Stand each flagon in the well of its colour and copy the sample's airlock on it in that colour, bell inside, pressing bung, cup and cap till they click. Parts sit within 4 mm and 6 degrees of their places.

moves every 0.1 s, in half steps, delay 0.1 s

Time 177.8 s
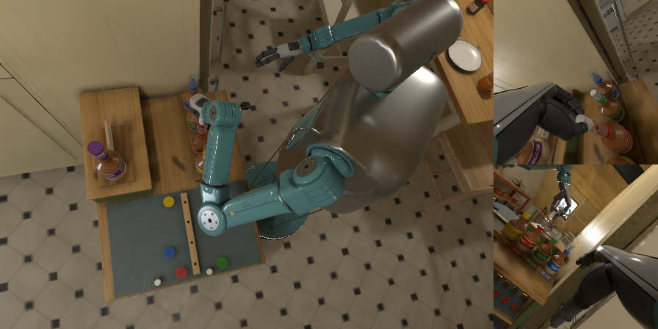C571 R562749426453588490414452483096t515488623i521606624m504606625e671693449 L498730360501600500567500426013t515470624i524442626m506442625e511717278

L501532502501500497500
L500534500
L500532500
L500528500
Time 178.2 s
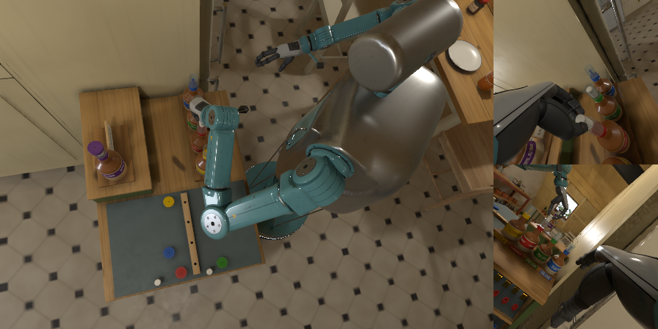C571 R562749426453588490414452483096t515488623i521606624m504606625e671693449 L498737360502600501567499426013t515470624i524442626m506442625e513718275

L500520500
L499512498
hold
hold
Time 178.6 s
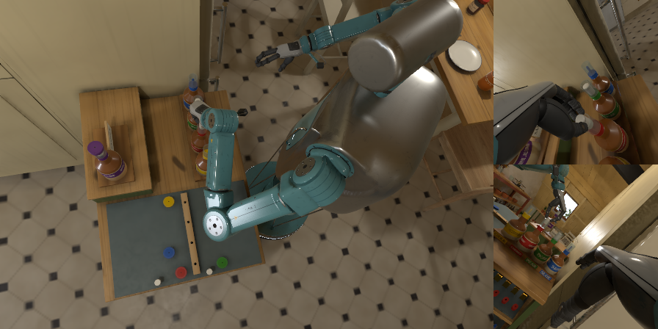C571 R562749426453588490414452483096t515488623i521606624m504606625e671693449 L498740360502600501567499426013t515470624i524442626m506442625e515720274

hold
Lt500494498i499503499m500502499
Lt499500500i500501500m500501500
Lt500501500i500499500m500499500
Lt500501500i500498500m500498500
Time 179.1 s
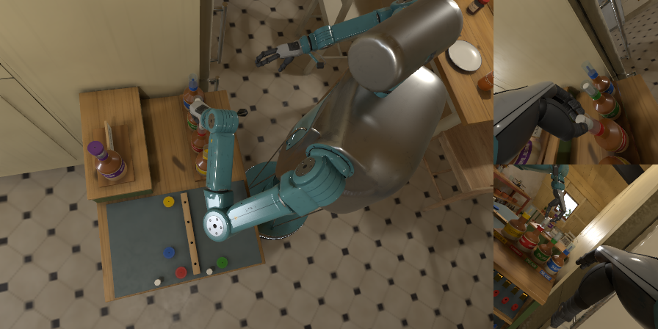C571 R562749426453588490414452483096t515488623i521606624m504606625e671693449 L498740360502600501567499426016t515472624i524441626m506441626e515720274

Lt500502500i500497500m500497500
Li500497500
Lm500498500
Lt500499500i500496500m500496500
